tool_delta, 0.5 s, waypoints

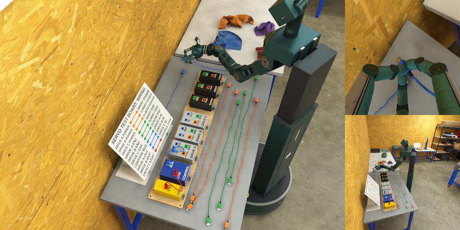R 16 1488 1679, -72 67 20, 65 74 -18, 6, tips 0 -2 144, 14 8 150, -14 8 150. Base. Camera 1556, -4 78 62, 100 5 0

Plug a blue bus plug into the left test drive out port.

R497527472500500500502t500504497i470486478m530485479 B500500500
